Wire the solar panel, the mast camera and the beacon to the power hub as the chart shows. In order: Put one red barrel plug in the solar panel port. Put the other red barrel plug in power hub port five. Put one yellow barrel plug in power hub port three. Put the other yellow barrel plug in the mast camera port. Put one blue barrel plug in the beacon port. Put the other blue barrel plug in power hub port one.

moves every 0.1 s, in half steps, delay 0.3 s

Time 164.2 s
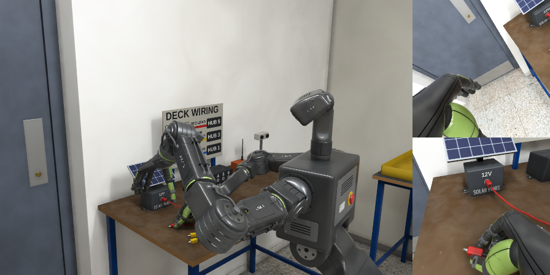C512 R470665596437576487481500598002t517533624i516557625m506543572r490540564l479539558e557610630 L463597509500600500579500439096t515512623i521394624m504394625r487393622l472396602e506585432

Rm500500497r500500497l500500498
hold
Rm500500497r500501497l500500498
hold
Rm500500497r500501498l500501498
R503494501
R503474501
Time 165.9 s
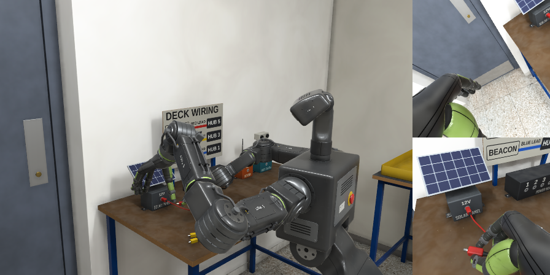C512 R479646610436576496495500600003t516533624i516558626m507545563r490543556l478542551e563600638 L463597510500600500579500439096t515512623i521394624m504394625r487393622l472396602e506585432

R562502586500528500500i501492498 L502498499
R563500587500528500500
R563500587500528500500m500500501l500500501e551490530
R563500587502528499500e549480525
R560500586500528500500e551484524
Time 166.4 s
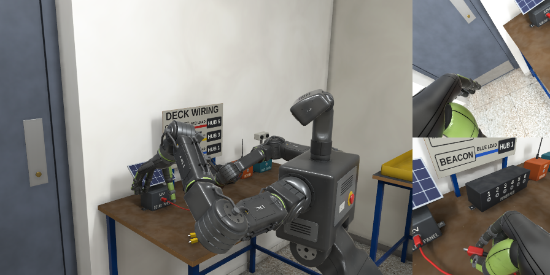C512 R496647634437576513521501598003t516533624i516558626m507545563r490543556l478542551e577600649 L463597510500600500579500439096t515512623i521394624m504394625r487393622l472396602e506585432

R561500588500528500500
R563502587500528500500
R563502587500528500500
R563500587500528500500
R561500588500528500500
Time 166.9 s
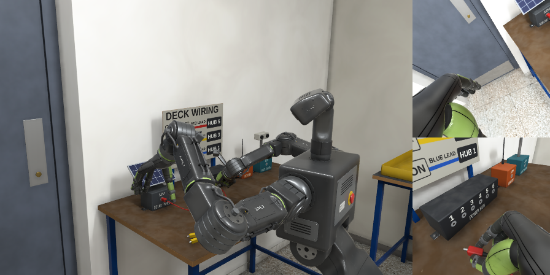C512 R512647659442576529545500589003t517533624i516558626m507545563r489543556l478542551e592597656 L462597510500600500579500439096t515512623i521394624m504394625r487393622l472396602e505586432

R561500588500528500500
R559502584500528500500
R555506584500526500500
R538516576500522500500
R520524565502516499500
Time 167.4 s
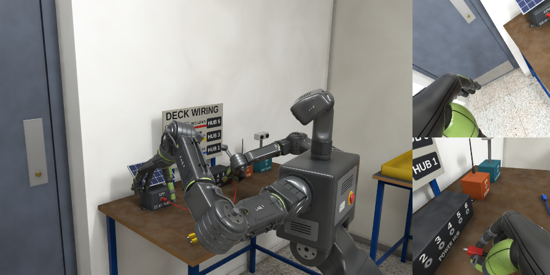C512 R528648683451576543567501575003t517533624i516558626m507545563r489543556l478542552e605597660 L463597510500600500579500439096t515512623i521394624m504394625r487393622l472396602e505586432

R501532544t500508498i502491497
R489532526t500510497i502489496l501500500
R491518511500500500500t500511496i502488495
R499504503t500510497i501490496m500500499
Rt500507498i501493498
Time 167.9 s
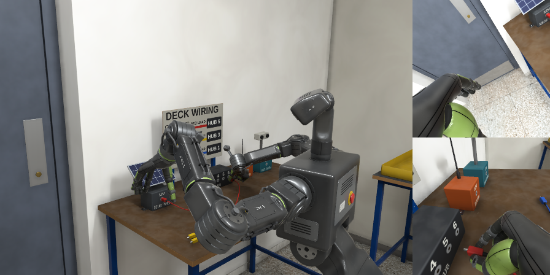C512 R534655700458576549577500564003t517533624i516558626m507545563r489543556l478542551e608600660 L463597510500600500579500439096t515512623i521394624m504394625r487393622l472396602e505586432

hold
R501498502m500500501
R492496509500502500500
R484496515
R483496518500502500500
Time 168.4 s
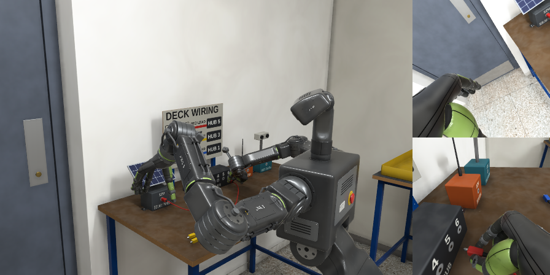C512 R533656701459577549577500564003t517533624i516558626m507545563r489543556l478542551e606601660 L463597510500600500579500439096t515512623i521394624m504394625r487393622l472396602e505586432

R486496515
R489496512
R491496511
R496498508
Rt501509498i501491497
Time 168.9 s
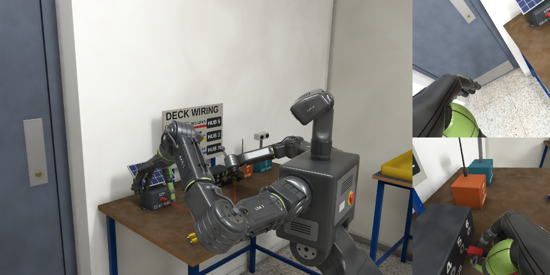C512 R529656705460577550578500563003t517533624i516558626m507545564r489543556l478542551e602602659 L462598510500600500579500439096t515512623i521394624m504394625r487393622l472396602e505586432

Rt502511497i502489496m500500499
Rt502512496i502487495
Rt503517494i503483493
R499498503t504527489i505473487m500500501r500500501
R495498506t506533485i507468483
R494498506i507468482m499500500r500500499
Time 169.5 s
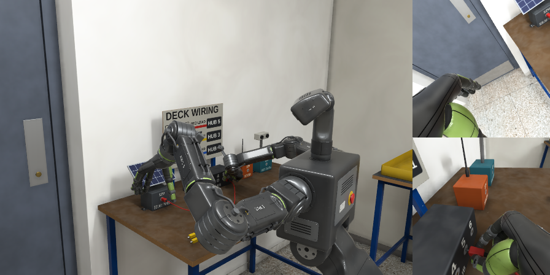C512 R528656706460577550578500563003t515534624i516557625m507545563r489543556l478542551e600602659 L463597510500600500579500439096t515512623i521394624m504394625r487393622l472396602e505586432

R492500507m500500499
R490500507
R486500509
R484500509
R483500512
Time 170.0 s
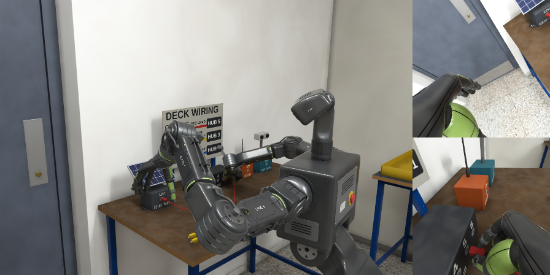C512 R527656707460577550578500563001t514535624i516557625m506545563r490543556l478542551e599602659 L463597509500600500579500439096t515512623i521394624m504394625r487393622l472396602e505586432

hold
hold
hold
hold
R492500502t508526489i506471486l500500499
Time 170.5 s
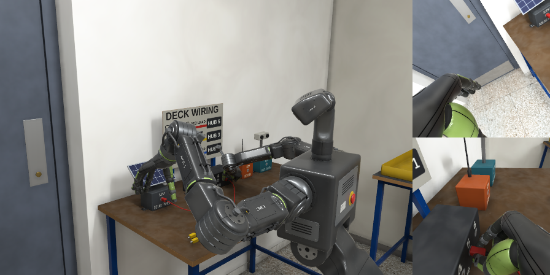C512 R526656708460577550578500562000t514536623i516558625m507545563r490543556l478542551e598602658 L463597509500600500579500439096t515512623i521394624m504394625r487393622l472396602e505586432

R498500501t508523491i505474488
R501500497t507521492i504476489
R503498497t506519493i504478491
R501498497t505518493i503479491
Rt504517494
Ri502480492
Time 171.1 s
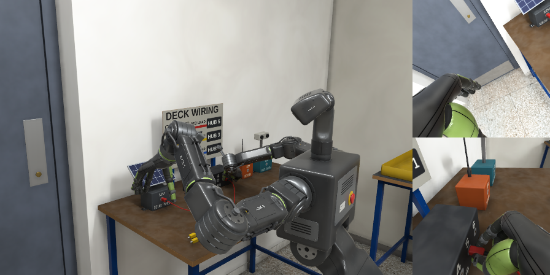C512 R527656707460577550578500563001t516535624i518558626m507545563r490543555l478542550e599602658 L463597510500600500580500439096t515512623i521394624m504394625r487393622l472396602e505586432

Rt505516494i502481492
Rt504512496i502486495
R500498500t501504499i501495499
Rt500499500i500501500
R501498502t500497500i500503500
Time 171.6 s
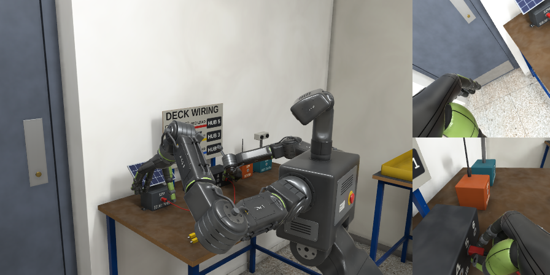C512 R527656707460577550578500563002t516535624i517558626m507545563r490543555l478542550e599602659 L463597510500600500579500439096t515512623i521394624m504394625r487393622l472396602e505586432

R501498502t500495500i500504500
Rt500490500i499511499m500499505r500499504l501499503
Rt499493500i498509499m500498507l500499503
Ri498505499m500498507r500498507l501498506
Ri499501500m499500506r500499503l500499503
Rm499501504r500500502
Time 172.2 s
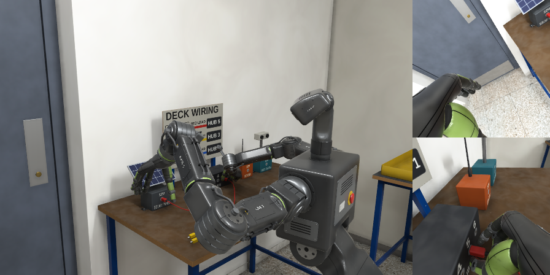C512 R526656707459577550578500563014t516526624i516567625m507544566r490542558l478541552e599602659 L462597510500600500579500439096t515512623i521394624m504394625r487393622l472396602e505586432

Rm500500502r500500502l500500502
Ri500499500m500501502
Rr500500502
Rr500500502l501500502
hold
R507486496
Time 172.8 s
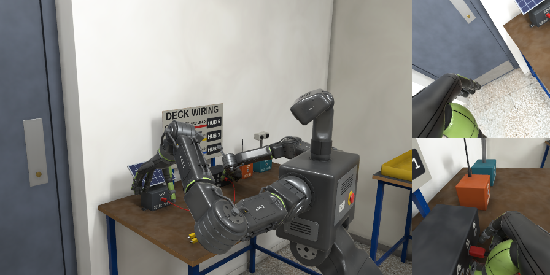C512 R526656707459577550578500563017t515524624i515570625m506543574r490541564l478539558e599602659 L463597510500600500579500439096t515512623i521394624m504394625r487393622l472396602e505586432

R512466490r500500501
R508452472500496500500
R503454449500486500500
R492468427500476500500e522476504
R484486413500468500500
R477498405500464500500
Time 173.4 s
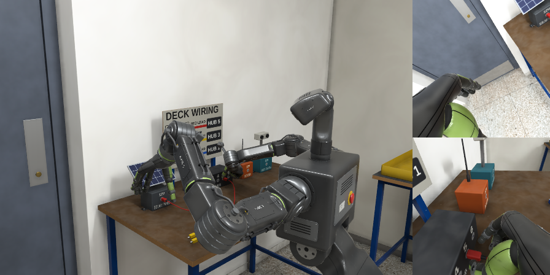C512 R528650705459577549577500564018t515524624i515570625m506544574r490541566l479539559e602599659 L463597510500600500579500439096t515512623i521394624m504394625r487393622l472396602e505586432

R474502403500464500500
R474502403499464498500
R474502403499462498500
R474502403498462501500
R475502405498464501500
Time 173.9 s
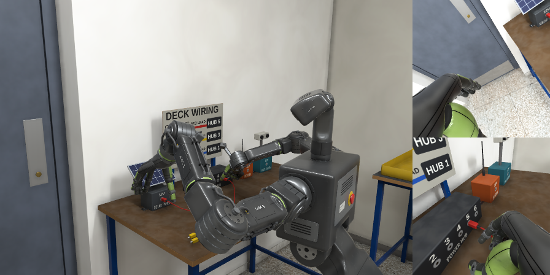C512 R523646681447576536555500583018t515524624i515570625m506544574r490541566l479539559e606596660 L463597510500600500579500439096t515512623i521394624m504394625r487393622l472396602e505585432

R475500405500462500500
R475500405500462500500
R474502403498464501500e468494491
R472502404498464501500
R473500406500462500500
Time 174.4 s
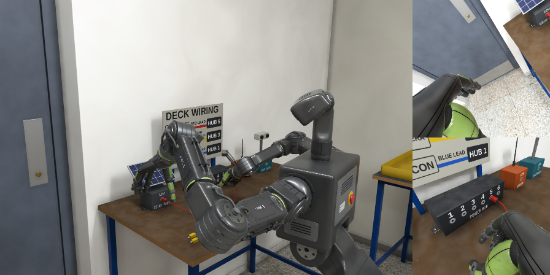C512 R515647653438577515523499597018t515524624i515570625m506544574r490541566l479539559e602596659 L463597510500600500579500439096t515512623i521394624m504394625r487393622l472396602e505585432

R473500406500462500500
R472500404498462501500
R474502403498462501500
R473500406500462500500
R473500406500464500500
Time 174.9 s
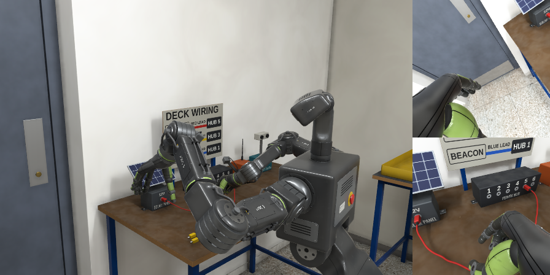C512 R507648626437577493489499599018t515524624i515570625m506544574r490541566l479539559e593596657 L463597509500600500579500439096t515512623i521394624m504394625r487393622l472396602e506585432

R473502406500464500500e450498474
R472502404498464501500e452496475
R473506412498466501500
R478516421501468502500
R484528442501476502500
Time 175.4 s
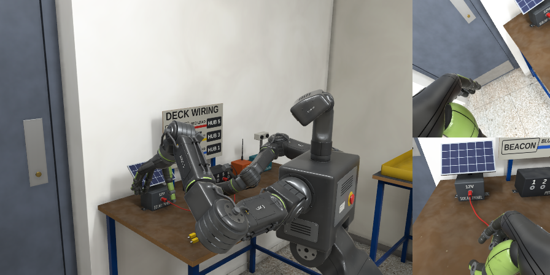C512 R500648599443577472456500590018t515524624i515570625m506544574r490541566l479539559e581597651 L463597509500600500579500439096t515512623i521394624m504394625r487393622l472396602e506585432

R493538471498488501500
R500534494
R504516501
hold
hold
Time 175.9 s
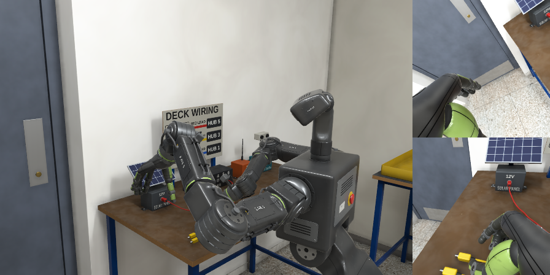C512 R495655580451577459436500577018t515524624i515570625m506544574r490541566l479539559e572601645 L462598509500600500579500439096t515512623i521394624m504394625r487393622l472396602e506585432

R503498501
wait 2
R501498502
hold
R501498502
hold
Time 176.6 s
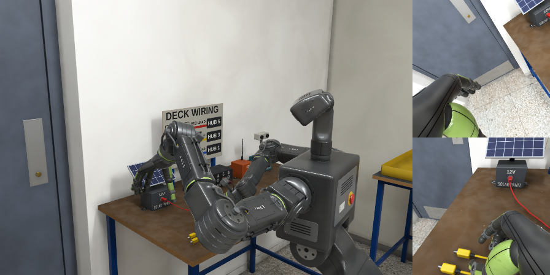C512 R495657581451577459436500577018t515524624i515570625m506544574r490541566l479539559e572603645 L463598509500600500579500439096t515512623i521394624m504394625r487393622l472396602e506585432

hold
R486506490500498500500
R471514480
R470522478501498502500
R481528485501498502500
R491530492
